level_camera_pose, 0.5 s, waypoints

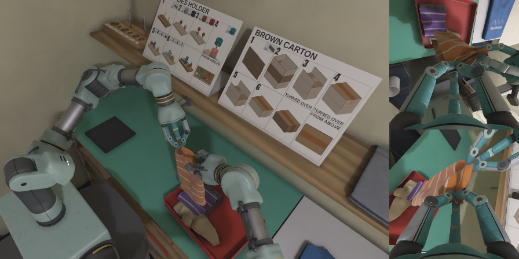R 57 674 508, -38 60 70, 60 -41 68, 1, tips 0 -5 148, 7 6 146, -7 9 148. L -8 657 577, 33 88 -35, 90 -40 -17, 0, tips 0 7 148, 5 -3 148, -9 -5 149. Base. Camera 1043, 4 71 70, 100 -6 0
R514668377462560570560459568001t500500500i500500500m500500500 L498664394533588465590460483000t500500500i500500500m500500500 B500500500

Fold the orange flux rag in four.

R518672363462560570560459568039t500530479i469480472m533476469 L502668380533588465590460483044t500470479i467520468m538522466
